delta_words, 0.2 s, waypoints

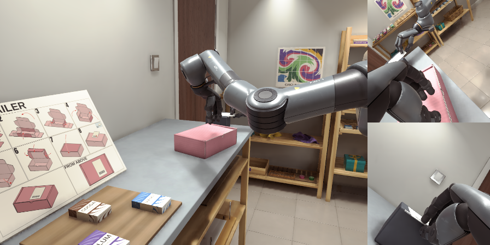R 254 300 1393, -74 63 26, -60 -78 19, 3, tips 17 37 123, 24 56 124, 6 58 124, -13 54 121. L 110 239 1027, 6 100 -4, -53 0 -85, 30, tips 17 -24 123, 26 -70 125, 6 -70 125, -15 -70 121. Base. Camera 1240, 0 24 97, 100 1 0

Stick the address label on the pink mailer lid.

R down 2 tipaway 0 close 3t501508498i500496498m500496499r500498499 L right 0 open 1t500500500i500500500m500499500r500500500 B500500500
